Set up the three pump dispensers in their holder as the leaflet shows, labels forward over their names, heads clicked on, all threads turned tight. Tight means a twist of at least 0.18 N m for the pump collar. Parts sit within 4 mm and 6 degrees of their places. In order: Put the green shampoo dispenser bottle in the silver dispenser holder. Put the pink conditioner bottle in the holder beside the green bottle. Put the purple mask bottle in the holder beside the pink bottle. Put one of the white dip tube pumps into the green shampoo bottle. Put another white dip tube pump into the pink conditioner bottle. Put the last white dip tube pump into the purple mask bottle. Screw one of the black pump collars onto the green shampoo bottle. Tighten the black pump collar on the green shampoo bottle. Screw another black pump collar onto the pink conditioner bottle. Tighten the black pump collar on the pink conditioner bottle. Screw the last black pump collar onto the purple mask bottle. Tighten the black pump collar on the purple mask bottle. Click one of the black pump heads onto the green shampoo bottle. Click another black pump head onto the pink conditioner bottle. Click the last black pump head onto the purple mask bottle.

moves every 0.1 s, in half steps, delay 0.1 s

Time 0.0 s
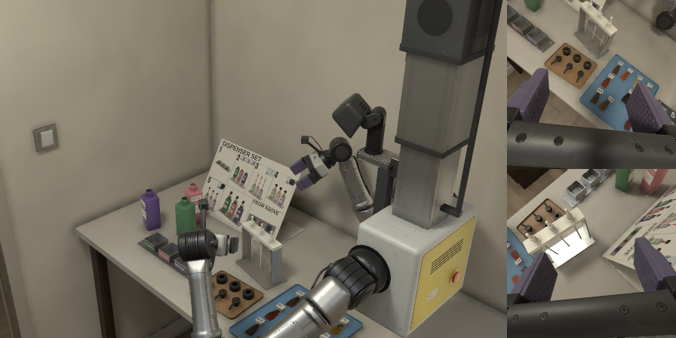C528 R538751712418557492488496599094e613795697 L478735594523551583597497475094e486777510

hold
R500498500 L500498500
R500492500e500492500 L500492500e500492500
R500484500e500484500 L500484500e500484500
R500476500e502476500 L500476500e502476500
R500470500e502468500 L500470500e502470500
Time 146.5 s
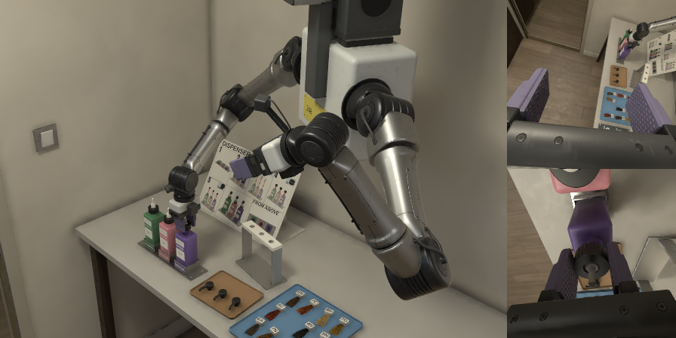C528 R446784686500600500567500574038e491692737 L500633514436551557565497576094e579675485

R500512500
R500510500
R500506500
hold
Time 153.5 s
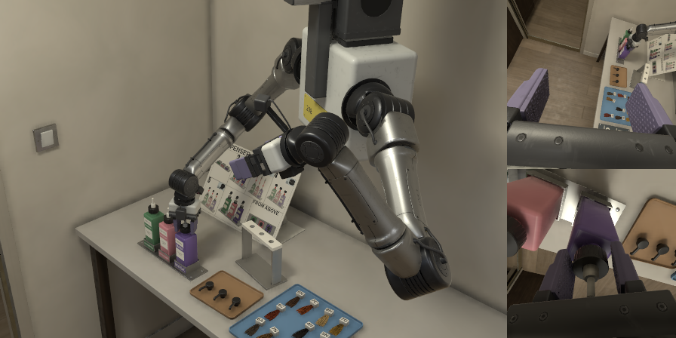C528 R446787686500600500597500476043e498699734 L500633514436551557565497576094e579675485

hold
hold
R500500500500504500500
R500500500500522500495
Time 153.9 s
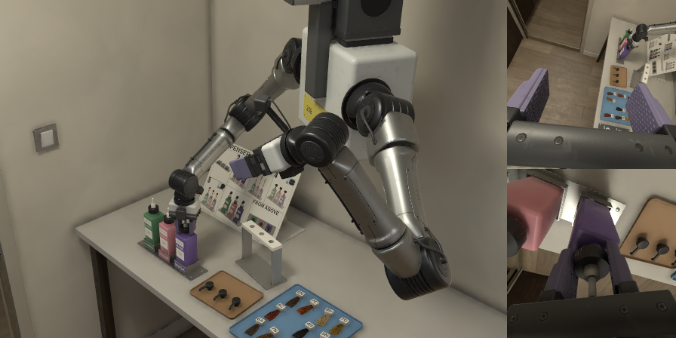C528 R446787686500600500597500476037e498699734 L500633514436551557565497576094e579675485

R500500500500544500500
R500500500500572500500
R500500500500594500500
R500500498500604500500
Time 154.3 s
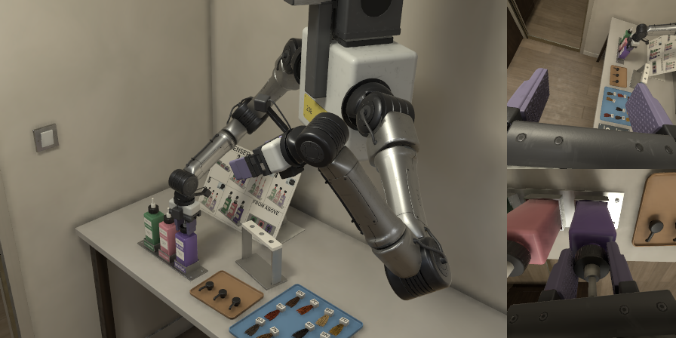C528 R446787686500600500572500430037e501703732 L500633514436551557565497576094e579675485

R500500500500604500500
R500500500500604502500
R500500500500606502500
R500500500500606500500
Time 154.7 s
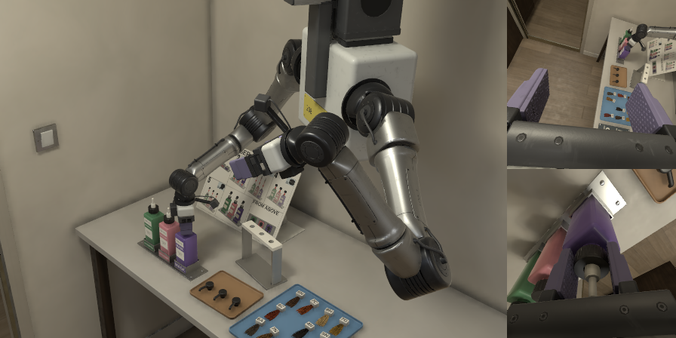C528 R446787686500600500499500400037e508709728 L500633514436551557565497576094e579675485

R500500500500606500500
R500502500500604500500
R500502500500604500500
R500500500502606500500e526526462
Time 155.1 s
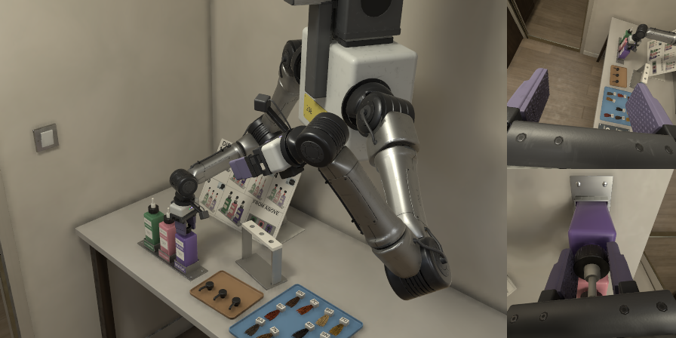C528 R446787686500600499427499431037e515715721 L500633514436551557565497576094e579675485

R500500500502604500500
R500500500500604500500
R500500500500606500500
R500500500502606500500
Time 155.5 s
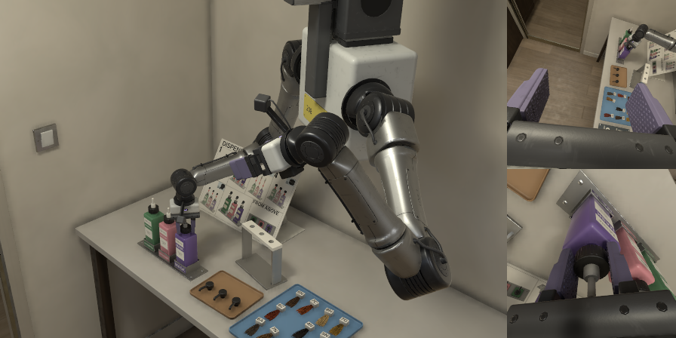C528 R446787686500600499400500505037e522721710 L500633514436551557565497576094e579675485

R500500500502604500500e521520443
R500500500500604500500
R500500500500600500500
R500500498500582500500
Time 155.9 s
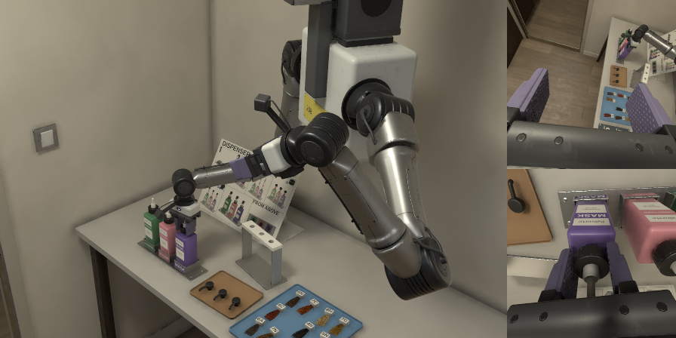C528 R446787686500600500427500568037e525724700 L500633514436551557565497576094e579675485

R500500498500558500500
R500500498500530500500
hold
R500500500
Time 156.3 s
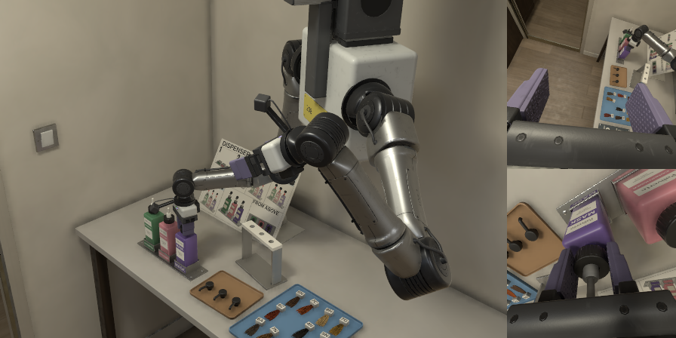C528 R446787686500600501456500590037e526726691 L500633514436551557565497576094e579675485

hold
R500500500500500500510
R500500500500500500509
hold
hold
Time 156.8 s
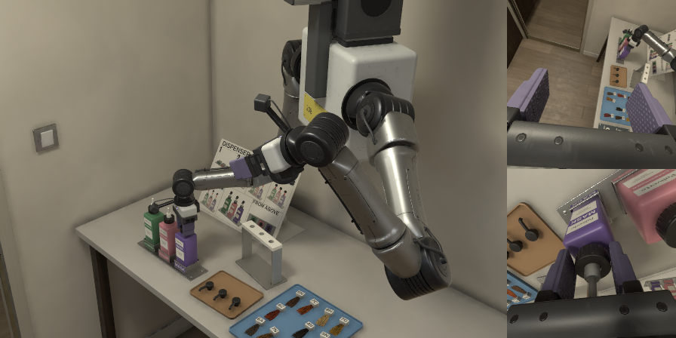C528 R446787686500600500456500590046e526726691 L500633514436551557565497576094e579675485

R500500500500498500500
R500500500500480500500
R500500500500456500500
R500500502500428500500
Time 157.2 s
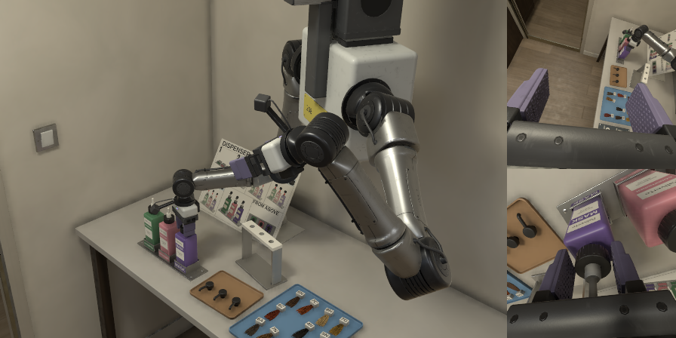C528 R446787686500600500441500581046e526726694 L500633514436551557565497576094e579675485

R500500500500408500500
R500500500500400500500
R500500500498398500500
R500500500500396498500e478478565
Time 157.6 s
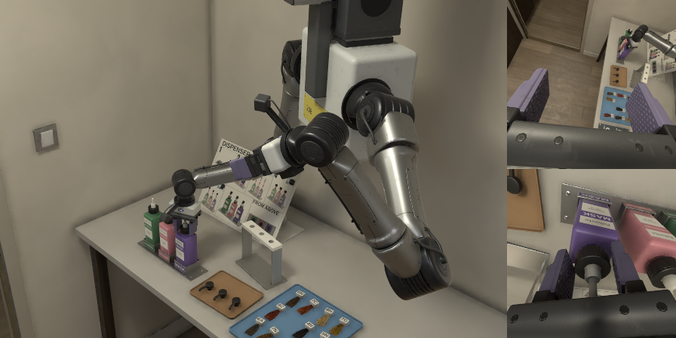C528 R446787686499600500402499520046e523723706 L500633514436551557565497576094e579675485

R500500500500396498500
R498498500498396500500
R500498500498398500500
R500500500500396500500
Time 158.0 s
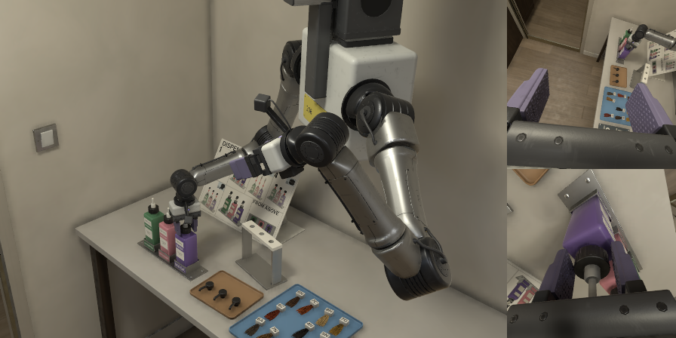C528 R446787686500600500417500444046e517717718 L500633514436551557565497576094e578675484

R498500500500396500500
R500500502500396498500
R500500502500398498500
R500500500500398500500
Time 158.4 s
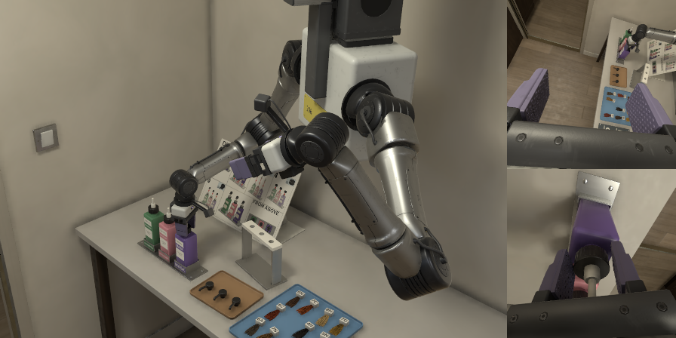C528 R446787686500600500472500404046e512713724 L500633514436551557565497576094e579675484

R500500500500396500500
R500498500500396500500
R498498500500396500500
R500500500500398498500
